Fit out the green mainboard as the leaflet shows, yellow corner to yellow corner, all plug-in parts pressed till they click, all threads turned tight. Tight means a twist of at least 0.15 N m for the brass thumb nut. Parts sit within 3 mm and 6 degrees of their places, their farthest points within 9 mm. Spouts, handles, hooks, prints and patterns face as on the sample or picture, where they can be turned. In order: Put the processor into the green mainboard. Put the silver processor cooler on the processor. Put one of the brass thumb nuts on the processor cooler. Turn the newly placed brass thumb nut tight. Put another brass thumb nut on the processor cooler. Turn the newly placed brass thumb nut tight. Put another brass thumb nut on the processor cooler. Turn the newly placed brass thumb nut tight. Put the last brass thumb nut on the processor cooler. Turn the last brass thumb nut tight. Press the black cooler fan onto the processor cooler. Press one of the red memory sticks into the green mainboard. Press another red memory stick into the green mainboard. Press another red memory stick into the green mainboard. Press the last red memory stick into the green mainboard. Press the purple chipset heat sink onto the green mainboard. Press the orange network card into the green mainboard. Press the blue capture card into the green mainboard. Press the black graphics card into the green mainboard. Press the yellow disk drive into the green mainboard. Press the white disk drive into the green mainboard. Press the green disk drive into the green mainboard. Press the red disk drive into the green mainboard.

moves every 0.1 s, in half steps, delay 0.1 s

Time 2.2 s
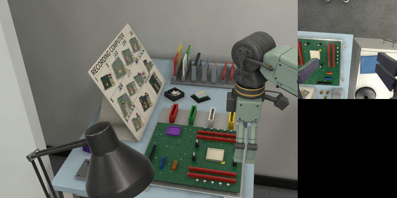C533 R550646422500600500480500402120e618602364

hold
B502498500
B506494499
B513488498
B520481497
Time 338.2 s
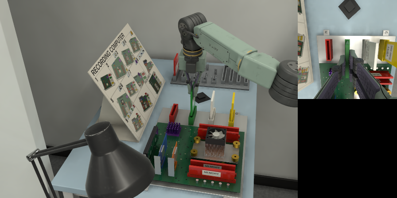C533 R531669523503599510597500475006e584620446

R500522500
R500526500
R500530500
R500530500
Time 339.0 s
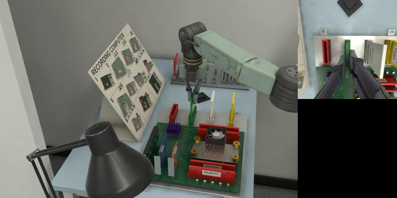C533 R531676523502599510597500475006e584624446

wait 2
R500532500
R500526500
R500518500
R500508500
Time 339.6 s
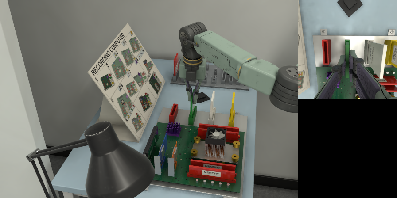C533 R531676523502599510597501475006e584624445

R500502500
R500496500
R500494500
hold
hold
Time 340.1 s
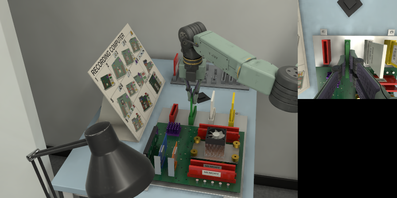C533 R531676523503599510597500475006e584623445

R500494500500500500512
hold
hold
hold
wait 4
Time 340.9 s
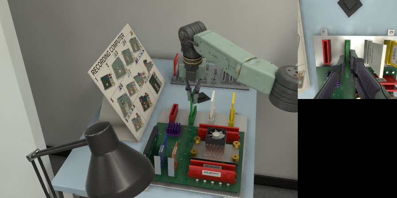C533 R531675523502599510597500475011e584623445

hold
hold
R500496500
R500484500
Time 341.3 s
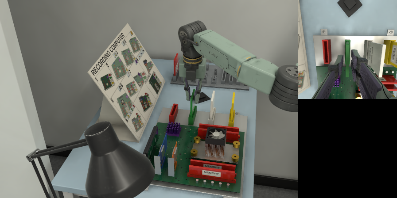C533 R531675523503599510597500475018e584623445

R500468500
R502456499
R500460506
R497476520
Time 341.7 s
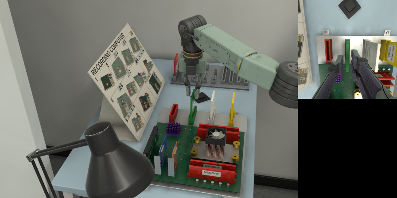C533 R531670523503599510597500475018e584620446

R493488545498500501504
R490494570
R489496590496500500500
R488498600
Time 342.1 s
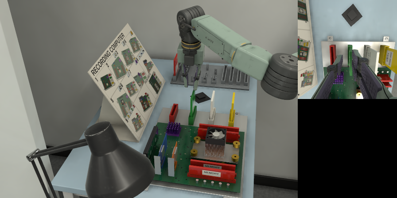C533 R529665532502600509597500474022e578617452

R488498605496500501500
R486498606497500503500
R486500606497500503500
R486502606496500501500
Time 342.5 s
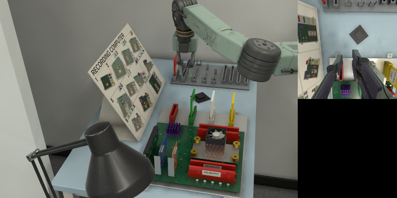C533 R527664554502600506597499474022e566613471

R486502606
R487502607496500501500
R486502606
R487506603497500503500
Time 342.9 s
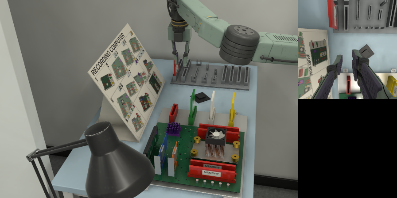C533 R524665574502600503597499475022e558612493

R487508597497500503500
R489510585
R492512563
R496516534501500502500
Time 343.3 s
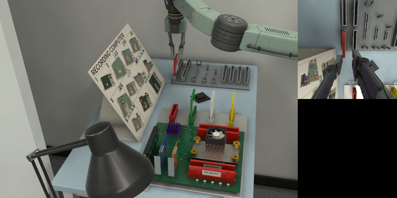C533 R521666598501600500597499475022e556613515

R496514512
hold
R500502500500500500500
hold
